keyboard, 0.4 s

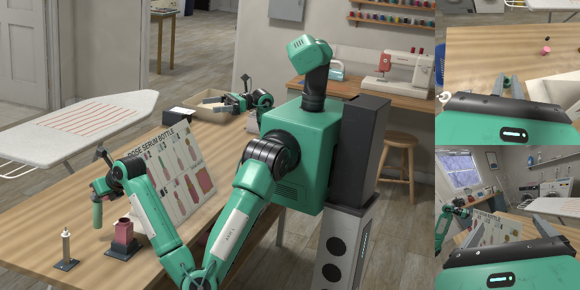R 19 598 1937, -94 7 -34, -34 4 94, 110. L -306 766 1481, -53 68 50, 69 0 72, 17. Camera 923, 3 36 93, 100 -7 0

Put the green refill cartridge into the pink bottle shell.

L> a1 r40 s41 e15 x5
